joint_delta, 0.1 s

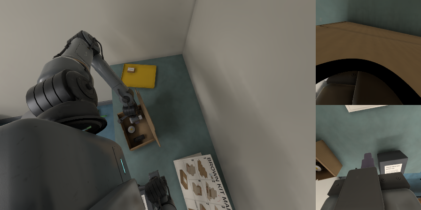R joints -32 7 -29 126 -68 -100 102, 126 -60 932, 0 0 -100, -10 -99 0, 0. L joints 12 71 -84 115 -24 -42 105, 135 333 819, 0 0 -100, 1 -100 0, 54. Torso joints 594. Base. Head 66 69. Camera 183 51 1701, 15 33 -93, 91 -41 0

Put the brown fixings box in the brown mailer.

R501500499499500500501501 L505535512554469488527500 B500500500 E499500
